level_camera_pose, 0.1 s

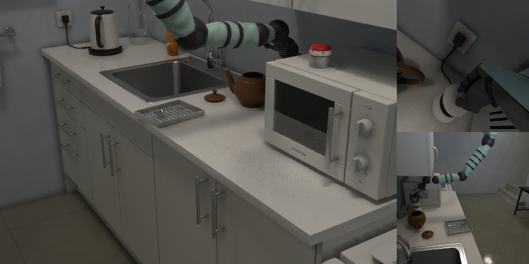R 333 566 1774, 0 100 0, 86 0 52, 12, tips 15 33 125, 22 59 125, 5 61 126, -12 43 56, -28 40 51. Base. Camera 686, -1 38 92, 100 2 0
R583642694500600500586500552012t500500500i500500500m500500500r500500500l500500500 B500500500

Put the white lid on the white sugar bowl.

R583642694500600500586500552000t502512497i500495499m500493497
